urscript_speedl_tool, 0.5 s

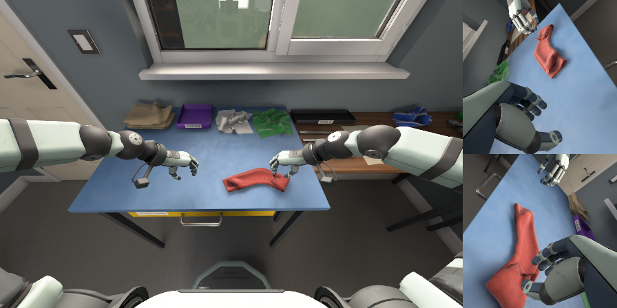R 172 445 299, -4 100 1, -91 -4 41, 25, tips 13 22 103, 18 59 105, 4 61 105, -10 62 102. L -154 440 291, 1 100 1, -91 1 -43, 36, tips 13 -15 104, 18 -64 105, 3 -63 105, -11 -64 102. Base. Head 0 49. Camera 1328, 0 75 66, 100 0 0

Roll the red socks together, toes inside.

speedl(in_tool([0.004, -0.037, 0.041, -0.30, -0.01, 0.09]), a=5) # right
rq_move(157) # right
set_thumb([0.000, 0.000, 0.000]) # right
set_index([0.002, 0.000, 0.000]) # right
set_middle([0.000, 0.000, 0.000]) # right
set_ring([0.000, 0.000, 0.000]) # right
speedl(in_tool([0.000, 0.000, 0.000, 0.00, 0.00, 0.00]), a=5) # left
rq_move(143) # left
set_thumb([0.000, 0.000, 0.000]) # left
set_index([0.000, 0.000, 0.000]) # left
set_middle([0.000, 0.000, 0.000]) # left
set_ring([0.000, 0.000, 0.000]) # left
set_base([0.000, 0.000, 0.000])
set_head([0.00, 0.00])
